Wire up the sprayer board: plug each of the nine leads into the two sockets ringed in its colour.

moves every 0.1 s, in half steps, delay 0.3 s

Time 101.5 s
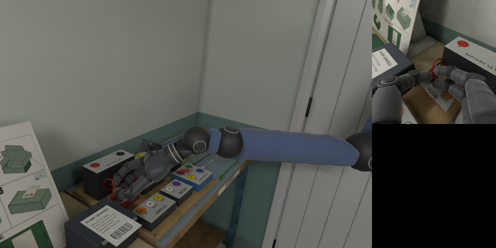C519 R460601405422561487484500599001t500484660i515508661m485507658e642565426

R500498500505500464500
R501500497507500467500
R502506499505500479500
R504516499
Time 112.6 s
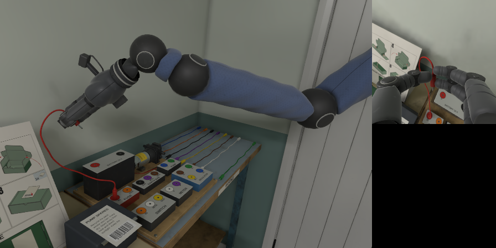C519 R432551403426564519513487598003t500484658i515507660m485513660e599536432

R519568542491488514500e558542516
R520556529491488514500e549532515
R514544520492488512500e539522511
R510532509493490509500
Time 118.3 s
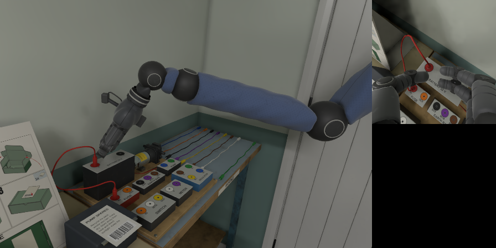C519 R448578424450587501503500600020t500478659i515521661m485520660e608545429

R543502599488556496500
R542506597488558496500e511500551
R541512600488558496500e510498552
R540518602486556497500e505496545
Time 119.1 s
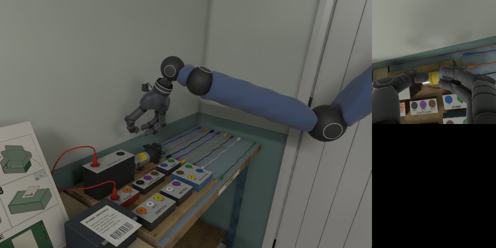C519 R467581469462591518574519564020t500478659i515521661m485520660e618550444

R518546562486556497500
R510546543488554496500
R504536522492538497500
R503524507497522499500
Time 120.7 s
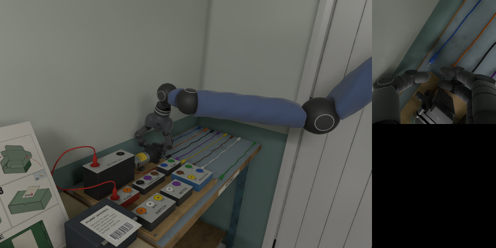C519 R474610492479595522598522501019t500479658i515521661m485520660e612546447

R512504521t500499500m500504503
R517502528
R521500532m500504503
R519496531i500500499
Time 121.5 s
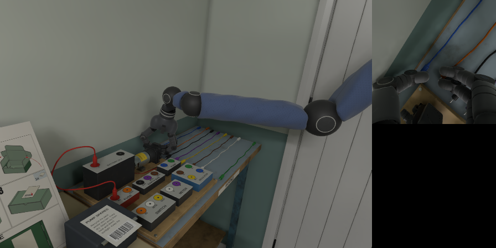C519 R479613500479595522598521502020t500478658i515520660m485521661e616548448

R516490507484530491500t500498501
R517494511484532491500
R518496512484532491500
R515494511483532489500
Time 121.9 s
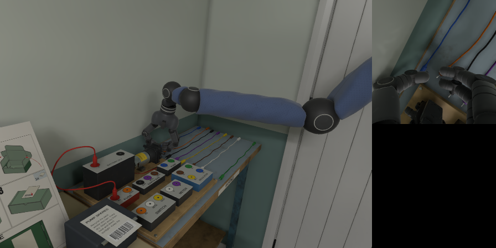C519 R481609500484597519598518490020t500479658i515521660m485522661e614546449

R515494511483532489500e448456505
R517494511483532489500e446452504
R516496509482534488500t500497500
R516494507483530489500
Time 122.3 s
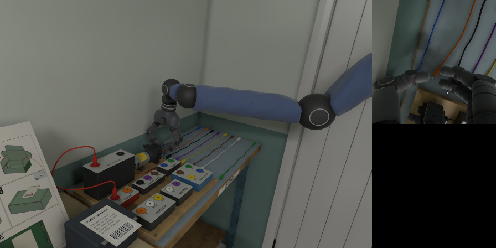C519 R485609502492599511594512468020t500479659i515521660m485521660e610543450

R510492505489518494500
R503494503494508496500
hold
hold
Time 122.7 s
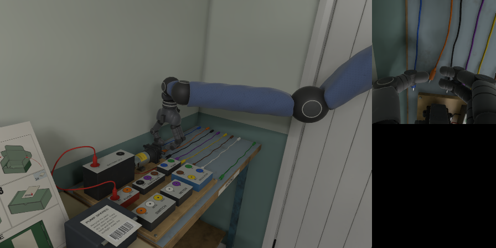C519 R488610503498600502586503448021t500478659i515521660m485521660e604538450

R502494499497502508500t500501500i500498501m500497500
R503494501497504519500t500504498i500498499m500496498
R504494499499516520500t500509495i500493497m500492496
R503498497501530513500t500514493i500489495m500489495
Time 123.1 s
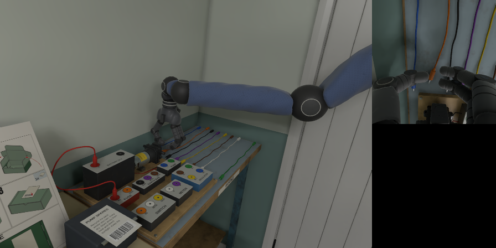C519 R488609503498600501585503447021t500478659i515521660m485521660e603537451

R502504493500536500500t500497502i500501501m500501501e467476483
R499504496500538489500t500494504i500504503m500505503e437442503
R497504497496536480500e419416519
R499504498493532477500e415402529
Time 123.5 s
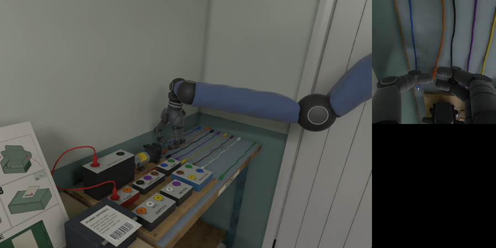C519 R489610504486599501575511434001t500488653i515513657m485512657e607542443

R502502499495520483500
R503502497e461452509
R505506496499502498500e477472501
R504510494e487484501
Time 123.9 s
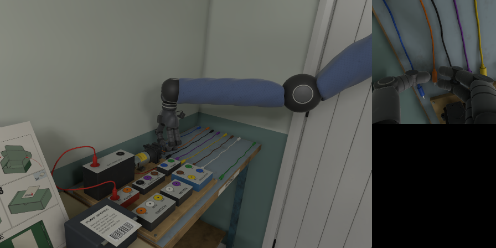C519 R488612504499600500556500417015t500480658i515518660m485518660e593528445

R503512497e493488503
R502510499
R502504499
hold
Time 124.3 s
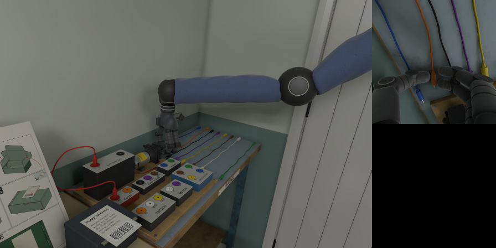C519 R488615503501600499555498416015t500480658i515518660m485518660e589523445

hold
Rm500501501
Rt500499501
Rt500505501i500495500m500496500
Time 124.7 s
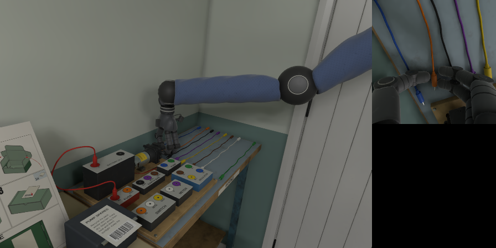C519 R488616503501600499555498416015t500480658i515518660m485518660e589523446

Rm500495500
Ri500495500m500495500
Rt500499500i500495500m500498500
Ri500495500m500501500
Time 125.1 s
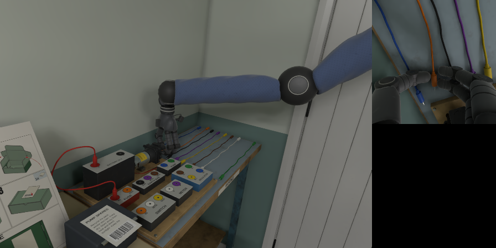C519 R488616503501600499555498416014t500481658i515517660m485518660e589523445

Ri500495500
Ri500495500
Ri500495500
Ri500495500
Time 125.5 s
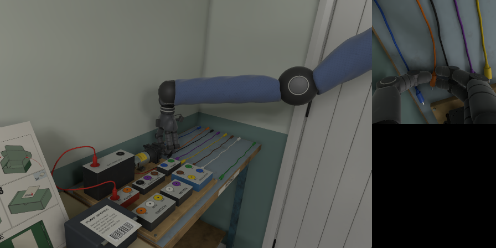C519 R488616503501600499555499416007t500483658i515511660m485514660e589523445

Rt500502499i500499499m500498499
Rt500505498i500497498m500496498
Rt500508496i500495496m500494497
Ri500495497
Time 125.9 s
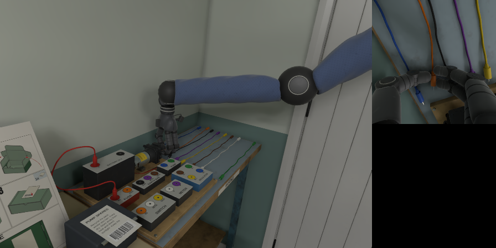C519 R488616503501600499555498416006t500482658i515507660m485515660e589523445

Rt500507497m500494498
hold
hold
Ri500494497
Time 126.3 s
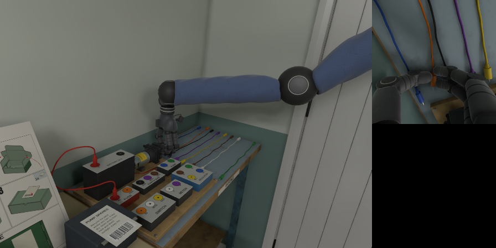C519 R488616503501600499555498416004t500485657i515508659m485514659e589523445

R504494499
R504486499
R504470500
R506450500503496503500
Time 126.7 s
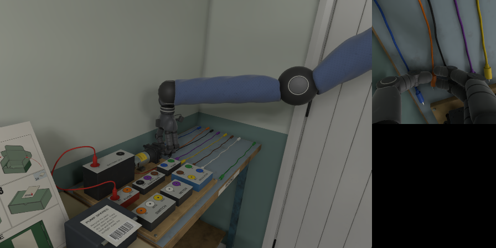C519 R488616503501600499555498416003t500485658i515508660m485514660e589523445

R508428503505492507500
R511410506507490512500e531530524
R513398510510486515500e556550545
R517396511514482518500e573558555
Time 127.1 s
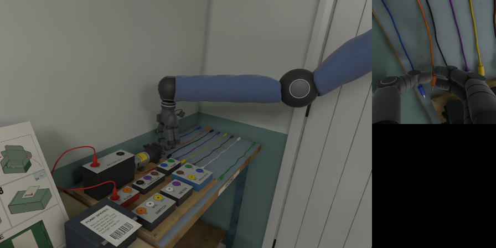C519 R488609503499600500557501418003t500485658i515508660m485514660e590525446

R520394514515480522500e576552552
R523392515518478523500e571546539
R522390517520478522500e563540529
R522388519521478522500
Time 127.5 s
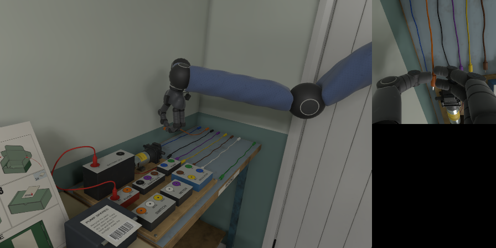C519 R490588506485599509565516426003t500485658i515508660m485514660e604536455

R523388521523478521500
R523388525527480520500
R522392524529480519500
R519396521531478518500
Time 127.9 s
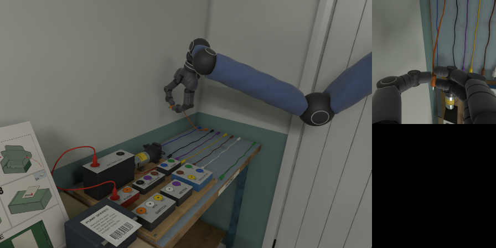C519 R494564509467592520572538442003t500485658i515508660m485514660e620545466

R517404517532478516500
R518414514533480513500
R518424512535480512500
R514442508536480510500
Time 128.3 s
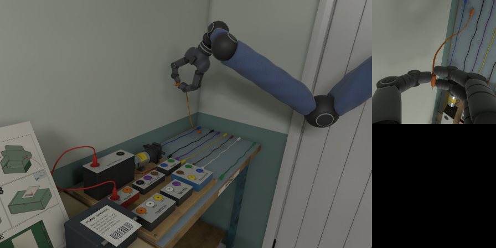C519 R498542515451581532573559464003t500485658i515508660m485513660e629548472

R511454502538480509500e518544409
R511466500539478506500e522546397
R510474498539478506500e524544396
R509482496538480504500e523538394
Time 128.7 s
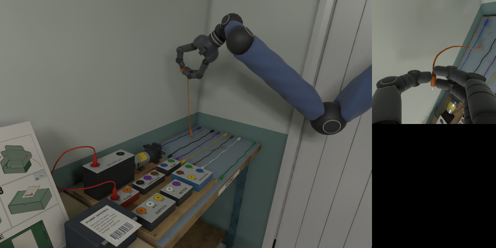C519 R500527518439567542571570492003t500485658i515508660m485513660e633553467

R512486491537480503500
R514482480539478500500
R516480470538478498500
R519474460536478499500
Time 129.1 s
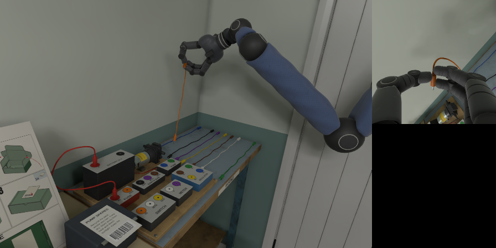C519 R502522517430553547568569524003t500485658i515508660m485513660e639561449

R520466452533476498500
R523456444532476494500e539510523
R525452437531476492500e537504539
R527460432529476491500e536504533
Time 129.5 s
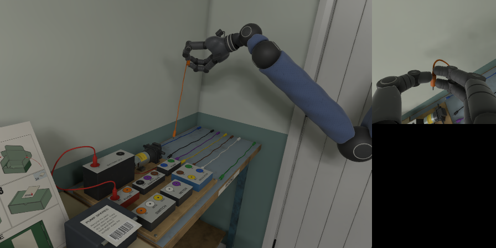C519 R505518511423542548563557553003t500485658i515508660m485513660e650566444

R532474427526476490500
R534486422523476489500
R535492420521476488500
R538494421520476486500e536506503
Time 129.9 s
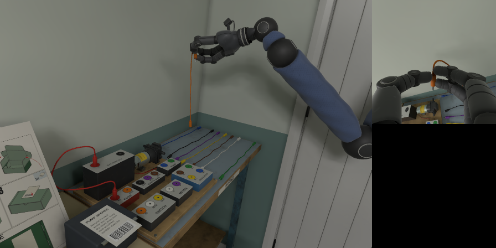C519 R510509497417537542555538574003t500485658i515508660m485513660e659568453

R536494422518476486500e527508487
R533496425516478485500e512518442
R530494424512478487500e495524399
R527494421510478487500e488524382
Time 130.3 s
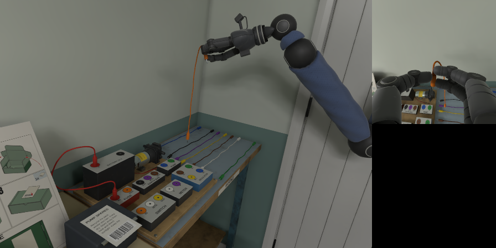C519 R518508480414539533543520588003t500485658i515508660m485513660e669569459

R525496426508482488500e481522374
R521496432507484491500
R514496432505484492500
R511496446505488492500
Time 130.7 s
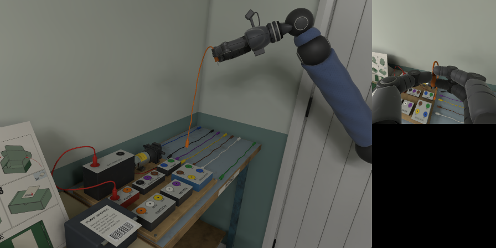C519 R525508465414545524530507595003t500485658i515508660m485513660e672571452

R510500455502490493500
R511508468502492495500
R508518465500494496500
R507534474501496497500
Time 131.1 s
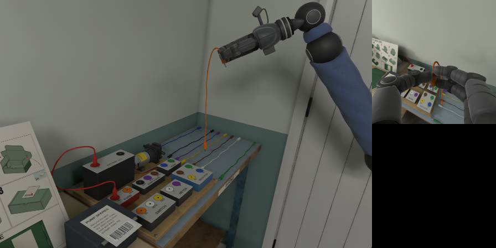C519 R528508452415549517520501598003t500485658i515508660m485513660e669573434

R500538478
R488522481500498500500
R469510480
R442512467500496500500
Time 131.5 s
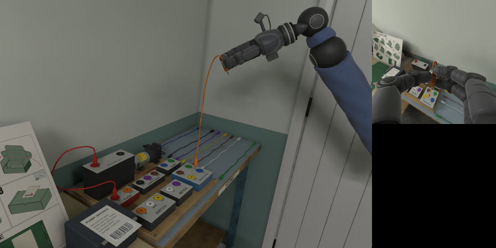C519 R529514446415551513516501599003t500485658i515508660m485513660e672575427

R426516464502494499500
R419522457500494500500e451490500
R419528458501496502500e457488506
R423534461499494503500e459494473
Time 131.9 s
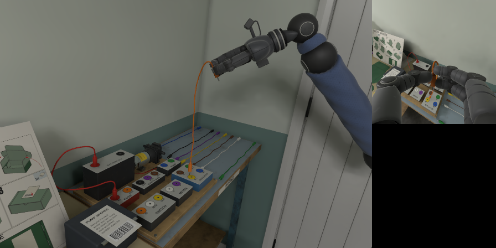C519 R519518442415552511514500599003t500485658i515508660m485513660e671573439

R424538459498494501500e462496459
R427544462500494500500e466496462
R429550461e470496460
R431556467501496502500e474496465
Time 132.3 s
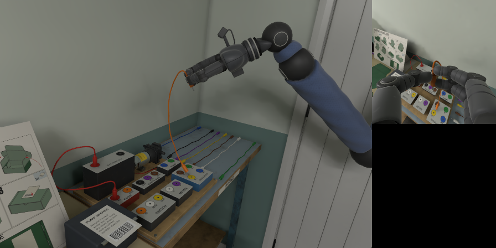C519 R501526434415552508510501599003t500485658i515508660m485513660e661570443

R436560469501494502500e478496470
R441566469500494500500e479498474
R444570472498494501500e481496478
R447574474499494503500e483496479
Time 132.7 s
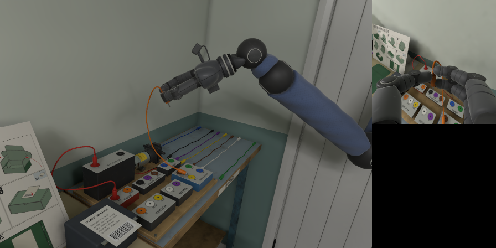C519 R485538427415552506507500600003t500485658i515508660m485513660e653569437

R452578476501494502500e486496480
R457580478e485496484
R462582480500496500500e487496488
R467586483500494500500e487496490
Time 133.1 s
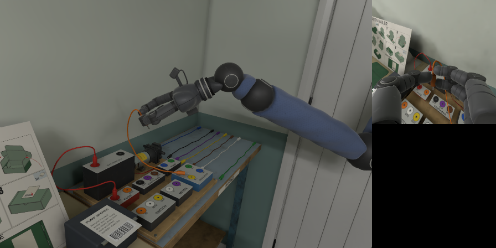C519 R472555421414551502502501600003t500485658i515508660m485513660e649568433

R471588486498494501500e491496493
R478588487498496501500e492498495
R484584491500496500500
R491572493500496500500
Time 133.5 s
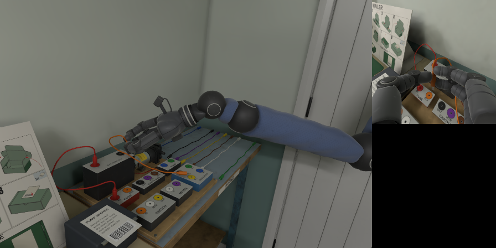C519 R464574417414551499499500600003t500485658i515508660m485513660e647567430

R496554495500496500500
R499534498
R502516499
R501506497
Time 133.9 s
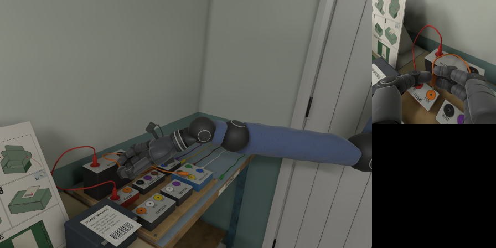C519 R460591415414551496496501600003t500485658i515508660m485513660e645567429

R501500497
hold
hold
R506508493
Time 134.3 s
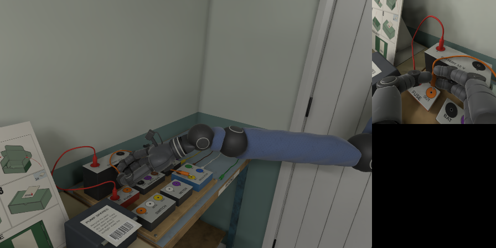C519 R460596415414551495495501600003t500485658i515508660m485513660e646567429

R507518491503498501500i500494497
R505516492t500506498i500495498m500495498
R500508496t500505498e494496507
R497504499
R500504500
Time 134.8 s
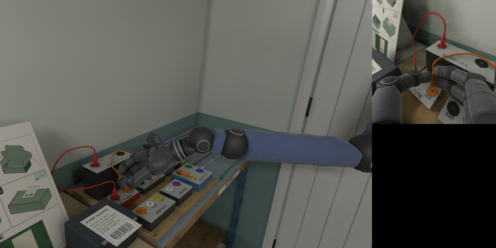C519 R460598415414551495494500600003t500485658i515508660m485513660e646567428

R506500500
R512496497
R514494499
R514496499t500503499i500496498m500498499
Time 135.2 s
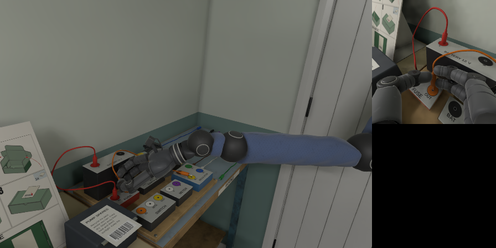C519 R460600414414551495494500600003t500485658i515508661m485514660e646567429

R513498499t500504498m500497498
R513500499
R514504499
R514508499t500506497i500495498m500496498
